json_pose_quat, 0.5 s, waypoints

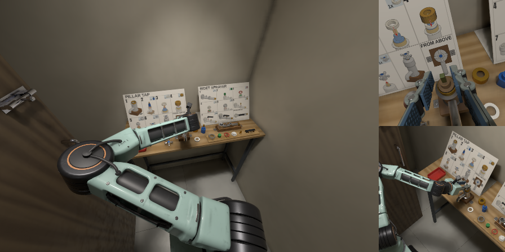R 621 33 164, 80 1 -60, 1 -100 -1, 34. Base. Camera 3 118 673, 73 -15 -67, -20 -98 0
{"arm": {"position": [0.621, 0.033, 0.164], "rotation": [0.006, -0.894, -0.002, -0.448], "gripper": 0.034}, "base": [0.000, 0.000, 0.000]}

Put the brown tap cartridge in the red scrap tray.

{"arm": {"position": [0.625, 0.033, 0.163], "rotation": [0.006, -0.893, -0.003, -0.450], "gripper": 0.000}}
